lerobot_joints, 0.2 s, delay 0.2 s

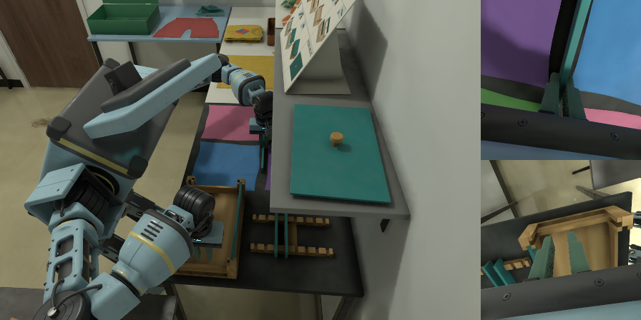R joints 146 65 -99 132 104 -93 -27, 387 -277 135, 0 -1 -100, -100 -5 0, 20. L joints 115 59 -85 110 -95 90 -36, 494 304 20, 0 1 -100, -100 -6 0, 7. Torso joints 309. Base. Camera 563 -700 910, -12 71 -70, 99 14 -3
{"right_j1.pos": 146.3, "right_j2.pos": 65.3, "right_j3.pos": -99.2, "right_j4.pos": 131.6, "right_j5.pos": 104.5, "right_j6.pos": -93.2, "right_j7.pos": -26.9, "right_grip.pos": 18, "left_j1.pos": 115.0, "left_j2.pos": 58.7, "left_j3.pos": -85.4, "left_j4.pos": 109.6, "left_j5.pos": -95.3, "left_j6.pos": 89.5, "left_j7.pos": -35.9, "left_grip.pos": 6, "t1.pos": 308.8, "forward.pos": 0.0, "left.pos": 0.0, "turn_left.pos": 0.0}

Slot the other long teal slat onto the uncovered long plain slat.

{"right_j1.pos": 146.3, "right_j2.pos": 65.3, "right_j3.pos": -99.2, "right_j4.pos": 131.6, "right_j5.pos": 104.5, "right_j6.pos": -93.2, "right_j7.pos": -26.9, "right_grip.pos": 18, "left_j1.pos": 116.0, "left_j2.pos": 58.9, "left_j3.pos": -84.5, "left_j4.pos": 110.2, "left_j5.pos": -94.1, "left_j6.pos": 91.0, "left_j7.pos": -35.7, "left_grip.pos": 0, "t1.pos": 308.8, "forward.pos": 0.0, "left.pos": 0.0, "turn_left.pos": 0.0}
